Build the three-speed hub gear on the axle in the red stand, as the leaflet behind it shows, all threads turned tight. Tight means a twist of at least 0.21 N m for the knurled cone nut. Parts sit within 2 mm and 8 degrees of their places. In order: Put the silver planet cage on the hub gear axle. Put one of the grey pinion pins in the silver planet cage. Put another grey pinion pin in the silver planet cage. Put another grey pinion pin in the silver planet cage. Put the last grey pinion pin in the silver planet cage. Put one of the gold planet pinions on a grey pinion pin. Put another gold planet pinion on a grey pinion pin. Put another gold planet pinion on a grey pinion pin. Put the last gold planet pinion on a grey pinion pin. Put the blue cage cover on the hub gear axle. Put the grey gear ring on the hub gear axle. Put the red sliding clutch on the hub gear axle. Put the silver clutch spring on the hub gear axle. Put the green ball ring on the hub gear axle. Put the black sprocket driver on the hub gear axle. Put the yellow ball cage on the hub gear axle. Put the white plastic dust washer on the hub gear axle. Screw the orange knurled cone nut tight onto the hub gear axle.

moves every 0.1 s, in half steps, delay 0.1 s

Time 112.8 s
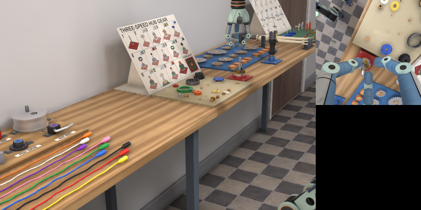C519 R573597695500600501419500558025t500479647i518510647m482510647e626483648

R439536392498504501500
R439544394498504501500
R439550394498504501500
R441556398498504501500
R444560402499504502500
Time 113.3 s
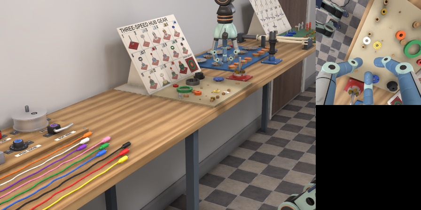C519 R557607669501600501421500561025t500479647i518510647m482510647e617486644

R451560414
R459558428498502501500
R473546456498502501500
R485532475
R493514491
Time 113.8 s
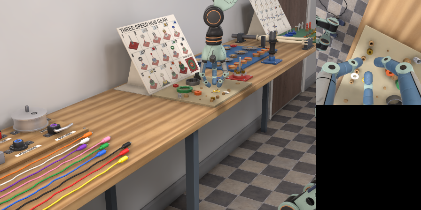C519 R545622648501600500422501563025t500479647i518510647m482510647e603494639

R499506498
hold
hold
R500514500
R499530498
